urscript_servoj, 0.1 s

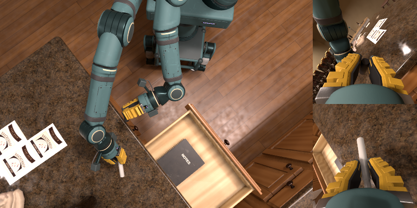R joints 0 62 -20 51 40 44 142, 814 -215 982, 51 39 -76, 16 -92 -36, 12. L joints -62 80 -61 97 155 76 -8, 632 -201 1038, 53 -84 -10, -47 -19 -86, 12. Torso joints 111. Camera 694 -86 1972, -11 -1 -99, -12 99 0
servoj([0.0029, 1.0742, -0.3537, 0.8898, 0.7006, 0.7660, 2.4821]) # right
rq_move(220) # right
servoj([-1.0817, 1.3977, -1.0579, 1.6988, 2.6967, 1.3184, -0.1444]) # left
rq_move(219) # left
set_torso([0.111])

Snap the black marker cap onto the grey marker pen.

servoj([0.0186, 1.0353, -0.3468, 0.9385, 0.7386, 0.8314, 2.5765]) # right
rq_move(236) # right
servoj([-1.0491, 1.4093, -1.0435, 1.6007, 2.6497, 1.2932, -0.2174]) # left
rq_move(236) # left
